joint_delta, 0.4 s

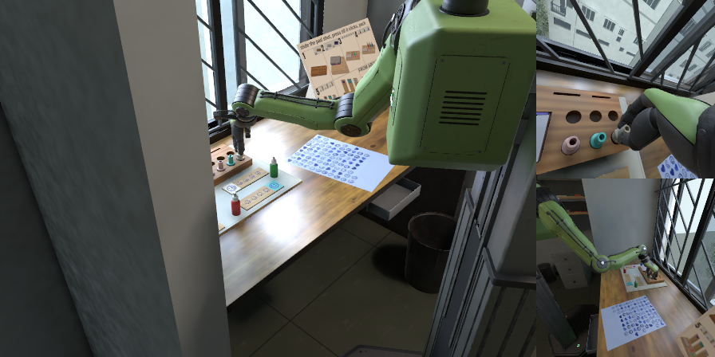R joints 16 31 78 -81 65, 506 -470 814, -2 6 -100, 33 -94 -7, 5, tips 14 35 124, 23 55 126, 6 55 125, -11 43 56. Torso joints 740. Base. Camera 215 737 1552, 14 -81 -57, -99 -16 -2

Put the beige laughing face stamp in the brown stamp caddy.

R429511557606444495t503517495i497488495m500494497r500500500 B500500500
